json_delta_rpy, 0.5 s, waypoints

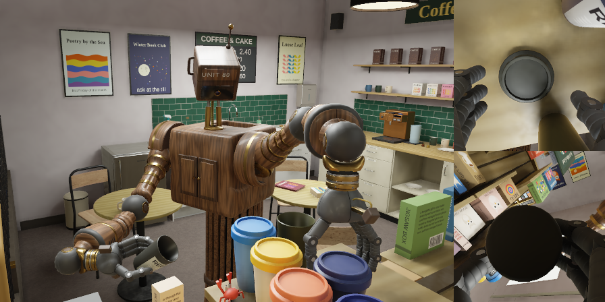R 561 148 1189, -56 83 6, -74 -53 41, 60, tips 0 -41 144, 23 31 146, 0 37 146, -23 33 147. L 571 684 1364, 8 7 -99, 73 -68 1, 96, tips 0 58 145, 23 -56 147, 0 -56 147, -23 -58 147. Camera 1221 856 1726, -81 -54 -22, -56 83 1

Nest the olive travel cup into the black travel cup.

{"right": {"position": {"x": -0.2, "y": -0.6, "z": 0.3}, "grip": 0.36, "thumb": {"thumb_x": 0.0, "thumb_y": 25.1, "thumb_z": -5.4}, "index": {"index_x": 0.0, "index_y": -13.9, "index_z": -3.0}, "middle": {"middle_x": 0.0, "middle_y": -13.9, "middle_z": -2.0}, "ring": {"ring_x": 0.0, "ring_y": -13.8, "ring_z": -3.3}}, "left": {"position": {"x": -7.7, "y": -59.6, "z": 86.0}, "rotation": {"roll": 0.7, "pitch": -2.5, "yaw": -13.5}, "grip": 0.77, "thumb": {"thumb_x": 0.0, "thumb_y": 0.5, "thumb_z": -0.1}, "index": {"index_x": 0.0, "index_y": -0.4, "index_z": -0.1}, "middle": {"middle_x": 0.0, "middle_y": -0.4, "middle_z": -0.1}, "ring": {"ring_x": 0.0, "ring_y": 1.4, "ring_z": 0.5}}}
